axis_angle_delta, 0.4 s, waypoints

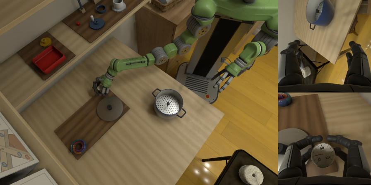R 608 -729 55, 63 -45 -63, -58 -81 1, 7, tips 18 -12 131, 18 12 130, -18 13 132, -18 -14 133. L 393 -4 198, 58 -41 -70, -75 7 -66, 126, tips 18 74 147, 18 -74 147, -18 -74 147, -18 74 147. Base. Camera 949 -270 1079, -38 -16 -91, -31 95 -4

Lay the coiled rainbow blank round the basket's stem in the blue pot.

right position: -2.4 1.7 -0.2; rotation: 0.55 0.76 0.35 0.4; gripper: 0.8; thumb: 0.0 -0.2 0.0; index: 0.0 0.2 0.1; middle: 0.0 -0.1 -0.2; ring: 0.0 0.3 -0.3
left position: -0.1 0.1 0.0; rotation: -0.96 -0.28 0.04 0.1
base: 0.0 0.0 0.0
